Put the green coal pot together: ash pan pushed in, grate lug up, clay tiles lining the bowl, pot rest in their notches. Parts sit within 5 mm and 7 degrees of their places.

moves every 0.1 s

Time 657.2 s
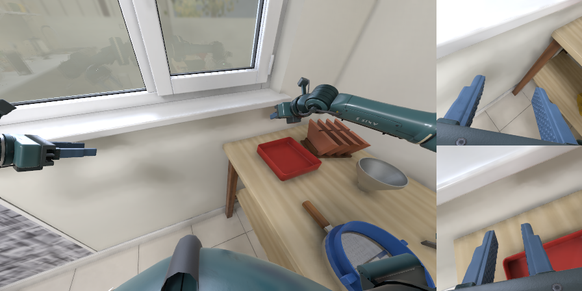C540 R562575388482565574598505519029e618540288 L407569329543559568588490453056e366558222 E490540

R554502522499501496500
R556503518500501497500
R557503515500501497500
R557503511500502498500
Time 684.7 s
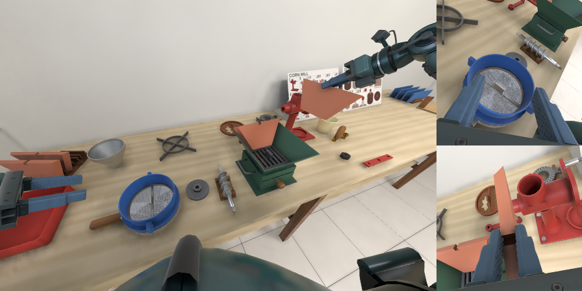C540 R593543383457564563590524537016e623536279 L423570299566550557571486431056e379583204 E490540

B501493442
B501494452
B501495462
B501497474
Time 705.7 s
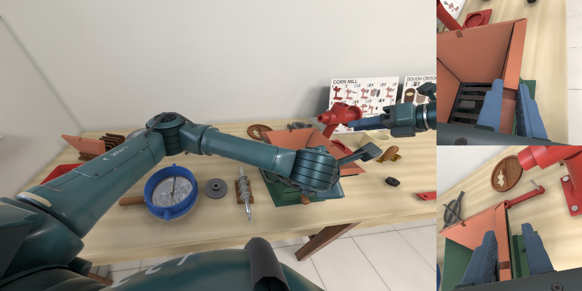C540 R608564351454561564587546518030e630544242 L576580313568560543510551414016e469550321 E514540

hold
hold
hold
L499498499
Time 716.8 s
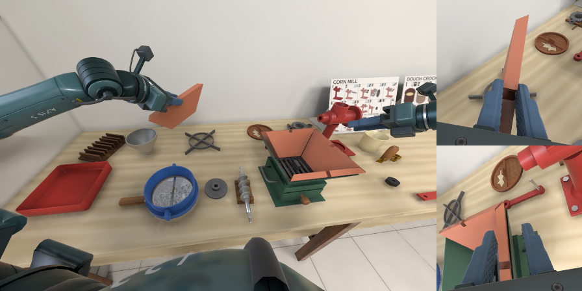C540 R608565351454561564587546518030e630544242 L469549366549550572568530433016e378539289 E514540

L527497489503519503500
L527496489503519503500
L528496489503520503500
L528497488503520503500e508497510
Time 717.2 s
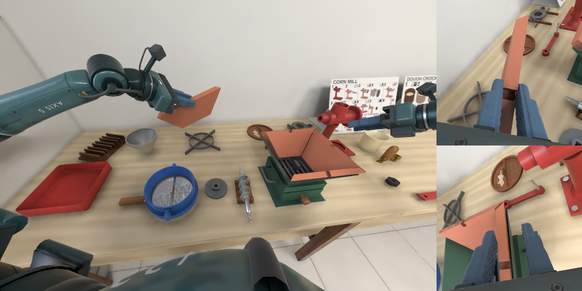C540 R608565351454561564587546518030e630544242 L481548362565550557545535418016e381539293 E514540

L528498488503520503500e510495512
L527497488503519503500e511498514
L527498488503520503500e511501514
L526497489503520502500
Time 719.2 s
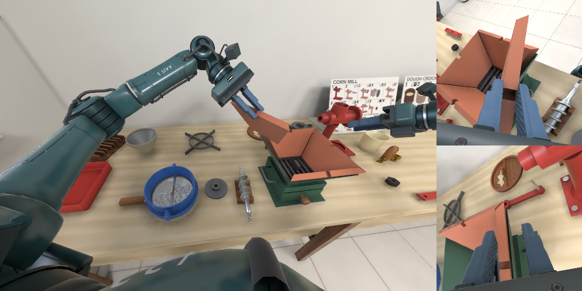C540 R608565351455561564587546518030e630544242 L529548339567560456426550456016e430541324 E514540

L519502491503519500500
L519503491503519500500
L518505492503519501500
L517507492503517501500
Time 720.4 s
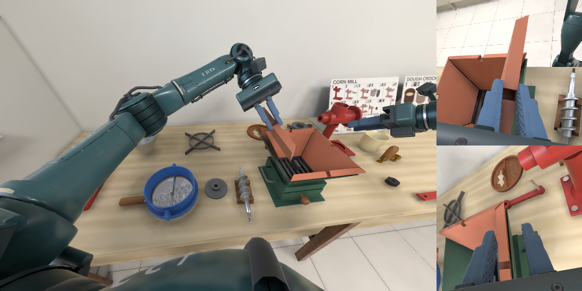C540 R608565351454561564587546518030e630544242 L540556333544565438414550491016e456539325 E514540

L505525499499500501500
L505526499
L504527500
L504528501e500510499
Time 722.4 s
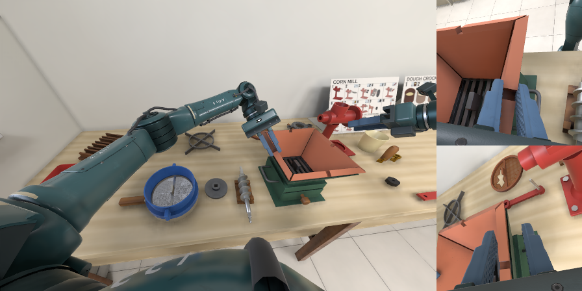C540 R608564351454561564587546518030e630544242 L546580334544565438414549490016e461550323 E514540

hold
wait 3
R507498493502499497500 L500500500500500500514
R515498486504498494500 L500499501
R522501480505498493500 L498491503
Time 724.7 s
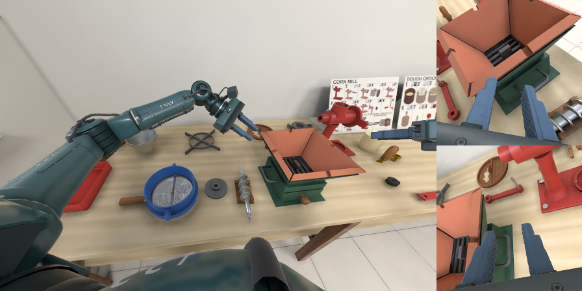C540 R620567341460561568592532524030e632544229 L530573350581554477450543425030e424554322 E514540

L485511513495481500497e473500491
L483512513495481500500
L482511515495481499500
L479511516494481499500
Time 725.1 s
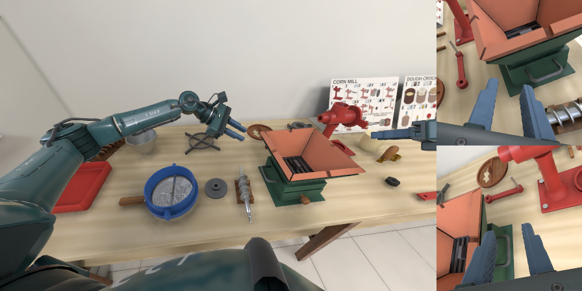C540 R620567341460561568592532524030e632544229 L523578356585552496473536411027e413554318 E514540

L478511517494482500500
L476510519494482500500
L473510521494482499500
L470510523494481499500
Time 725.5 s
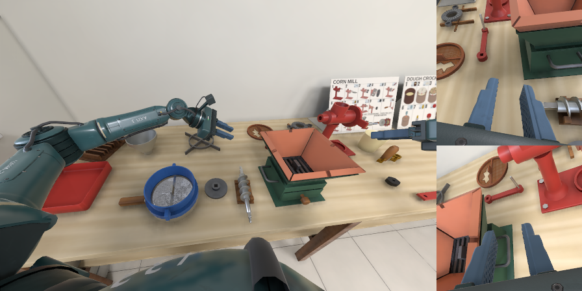C540 R620567341460561568592532524030e632544229 L514581363584552511495529405027e405554313 E514540

L469510524494481500500
L470510525494482500500
L470511524494482499500
L470512524493482499500
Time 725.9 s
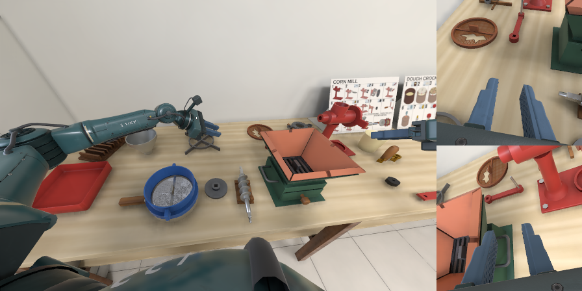C540 R620567341460561568592532524030e632544229 L499586374579554531524519405027e398552309 E514540

L471512522493481499500e490491494
L472511522494481499500
L473511522495481500500
L473512521494481500500
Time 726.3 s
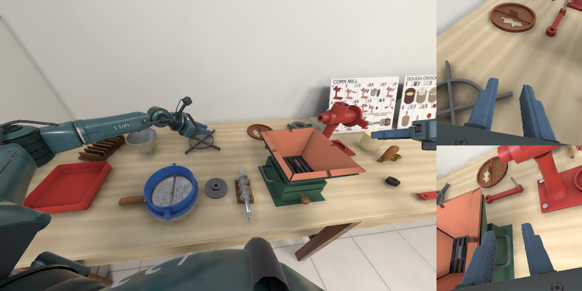C540 R620566341460561568592532524030e632544229 L488591384569556546549511413027e395549307 E514540

L473513521494481499500
L473513520494481499500
L474513520495482499500
L475512519495482499500
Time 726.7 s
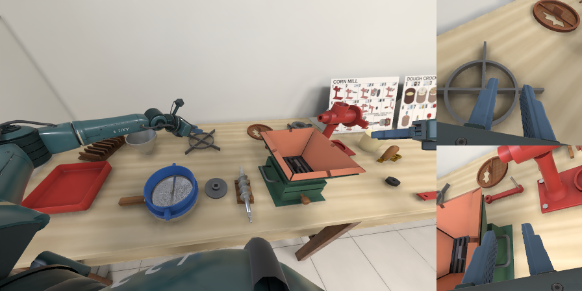C540 R620566341460561568592532524030e632544229 L477596392556560558570504429027e394549307 E514540

L477512517495483500500
L482510513496486500500
L486508510497489500500
L492504506
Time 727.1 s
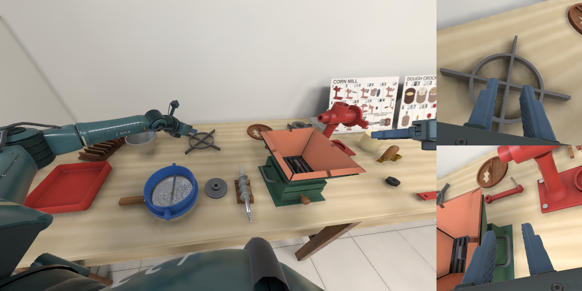C540 R620566341460561568592532524030e632544229 L471600397545563564581501442027e395550307 E514540

hold
hold
hold
L505509501
L509519502499501499500
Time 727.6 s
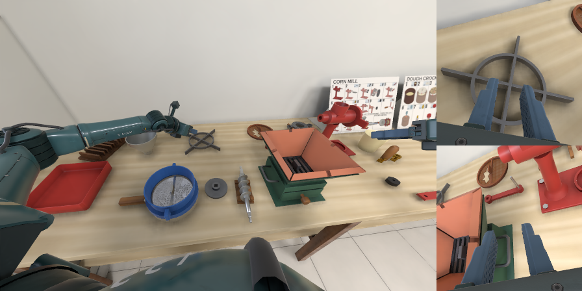C540 R620566341460561568592532524030e632544229 L471602398544563564582500443027e396551308 E514540

L511529504499502499500
L510533507
L509535507
L507532508e516511507
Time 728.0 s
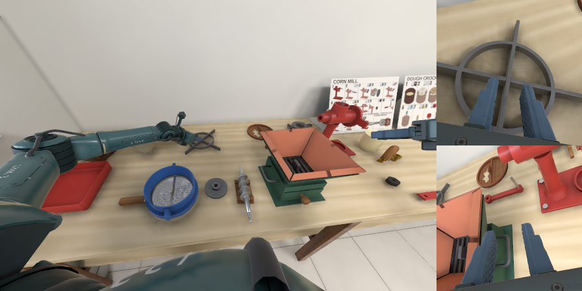C540 R620566341460561568592532524030e632544229 L475614400546563563581499441027e402557311 E514540

L504525506
L503517505
L501510502
hold
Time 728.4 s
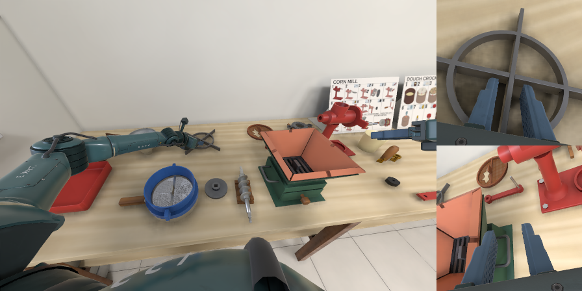C540 R620567341460561568592532524030e632544229 L476622402546563563581499441027e406560313 E514540

hold
hold
L500500500500500500473
hold
hold
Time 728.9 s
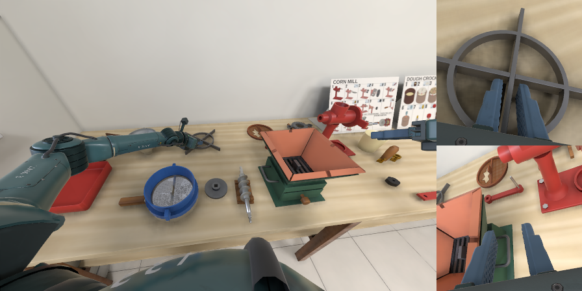C540 R620567341460561568592532524030e632544229 L476622402546563563581499441013e406560313 E514540

hold
hold
hold
L500498500500500500500
L500490500
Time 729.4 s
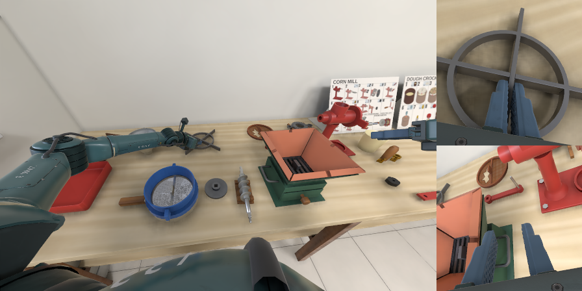C540 R620567341460561568592532524030e632544229 L476622402546563563581500441006e406560313 E514540

L501480499
L508465495500503499500
L516456489501505497500
L526455482501508496500
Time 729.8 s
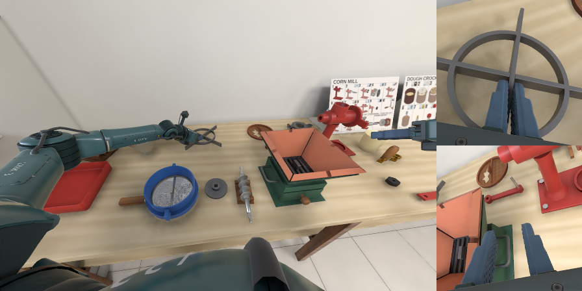C540 R620567341460561568592532524030e632544229 L479611399548564560579498439006e403555312 E514540

L534459476501510495500
L539463473501512494500e499488502
L540464472500512494500e501488503
L541464471500512494500e505490505
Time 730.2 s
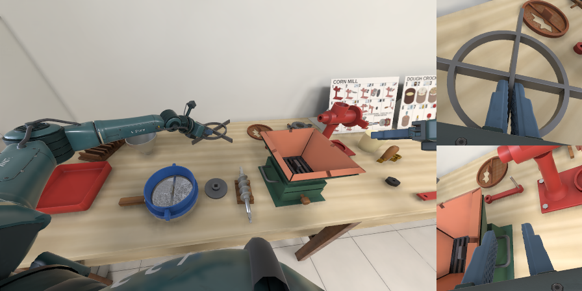C540 R620567341460561568592532524030e632545229 L492598390559560553570494429006e402550312 E514540

L541465471501512495500e506492505
L541466471501512495500e508493506
L540466472501513495500e510492507
L541466472501513496500
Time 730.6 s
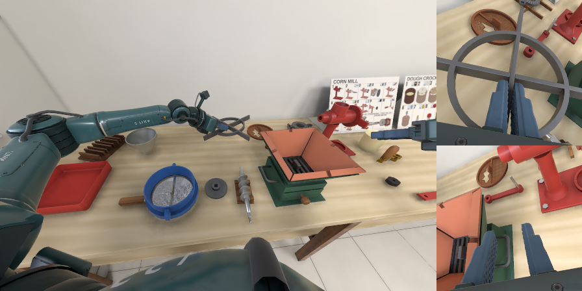C540 R620567341460561568592532524030e632544229 L511583377573556539554489416006e406547315 E514540

L540467472502512496500
L542469471502512497500
L542471471502512498500
L543473471502511500500
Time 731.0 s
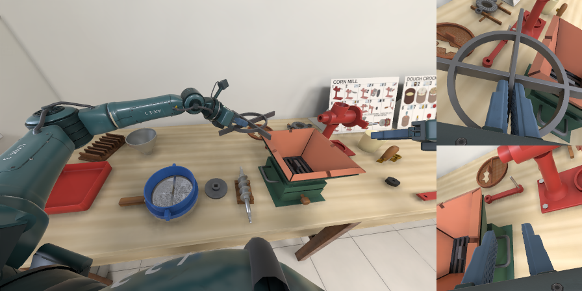C540 R620567341460561568592532524030e632544229 L526572366580553528540489409006e414544319 E514540

L543477471502510501500
L545479471502509502500
L545482471502509503500e539485510
L546484471503508504500e541484508
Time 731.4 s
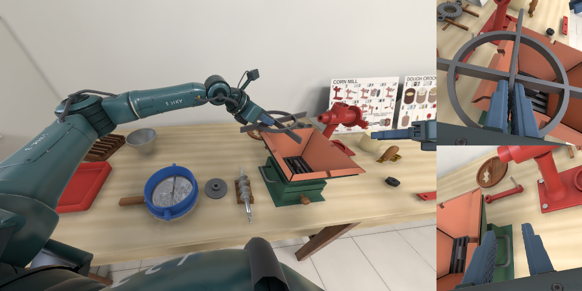C540 R620567341461561568592532524030e632544229 L544563354581556518527493404006e429539324 E514540

L545486472503508504500e542484505
L544490473503508504500e544487503
L540494476502507504500e539490500
L529501481502505502500
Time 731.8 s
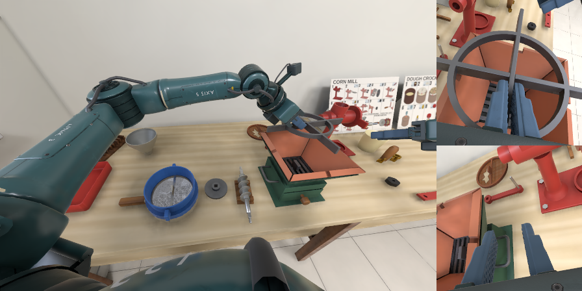C540 R620567341460561568592532524030e632544229 L565559341578562510514498401006e447533325 E514540

L518508488501503501500
L508505495501501500500
hold
hold
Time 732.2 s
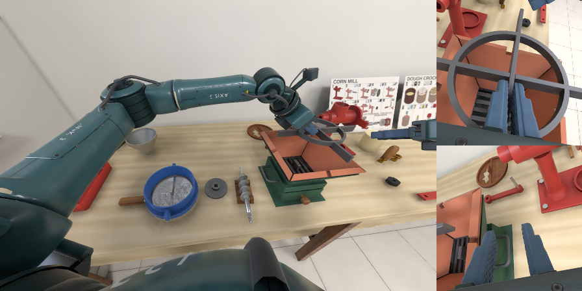C540 R620567341460561568592532524030e632544229 L570561338577563509512500401006e452533325 E514540

hold
hold
hold
L497507501500501499500
L495517502
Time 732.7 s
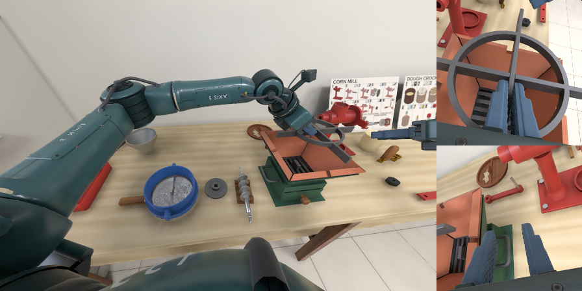C540 R620567341460561568592532524030e632544229 L569562338577563509511500401006e451534325 E514540

L496524502
L498523501
L499519500
L499515500
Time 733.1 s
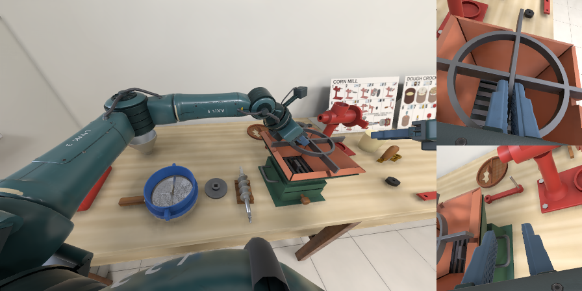C540 R620567341460561568592532524030e632544229 L568572339577563508511500401006e450539325 E514540

L499511499
L499508499
L499505500
L499503500
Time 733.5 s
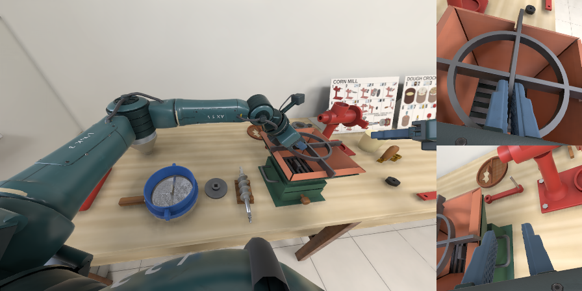C540 R620567341460561568592532524030e632544229 L568576339577563508511500401006e450541325 E514540

L500501500
hold
hold
R497492497499499500515 L500501500500500500516
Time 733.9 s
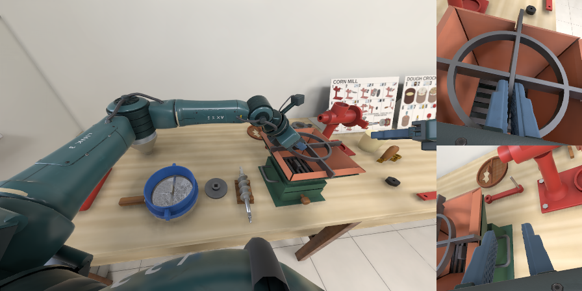C540 R620567340460561568592532524030e632544229 L568577339578562509511501401006e450541325 E514540

R493484494499499499540 L499500500
R488475488498498499538 L495492499
R484473482498498499540 L491483498
R483475478498498500538 L489476498
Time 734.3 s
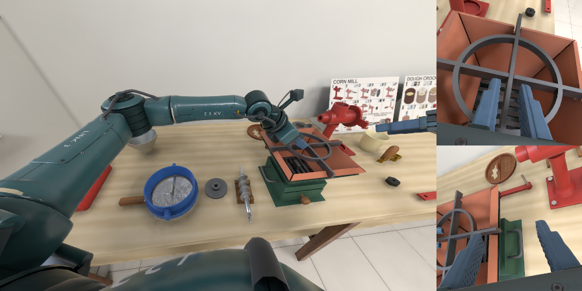C540 R615557335460564566591531526066e633542227 L566572338578562509511501401022e448540325 E514540

R483481477498499501500 L488474498499500501516
R487488480498499502500 L487472497
R491494485 L486469495500501500539
R495498492 L481470487e480482498
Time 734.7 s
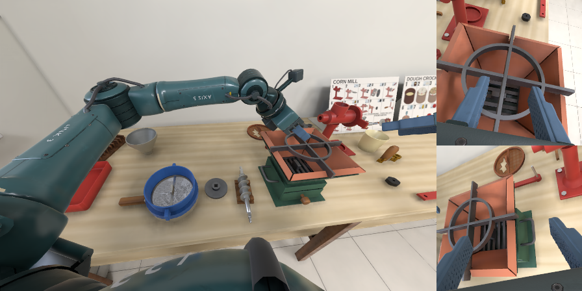C540 R610552328458564564591533526090e633540221 L561562337577563508511500401047e443534325 E514540

L476472479501501499540e475482497
L472479475500500500534e470484495
R500500500 L472486476
L477492481
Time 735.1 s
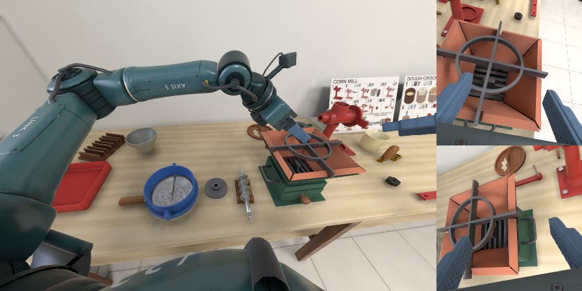C540 R610552327458564564591533526090e633540220 L549552327578562509511500401087e432527324 E514540

L484495487
L492498493499500501500
hold
L500500500
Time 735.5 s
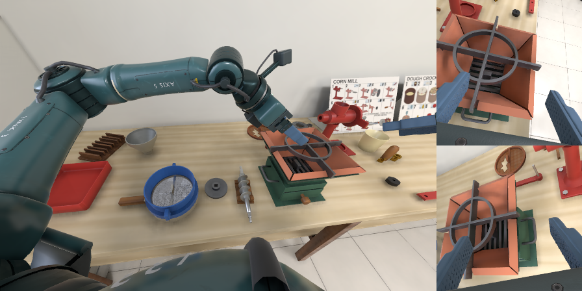C540 R610552327458564564591533526090e633540221 L546551325577563508511500401090e428526323 E514540

hold
hold
hold
hold
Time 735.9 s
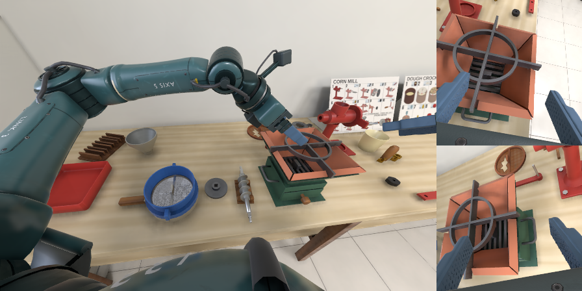C540 R610552327458564564591533526090e633540221 L546551325577563508511500401090e428526323 E514540

hold
hold
hold
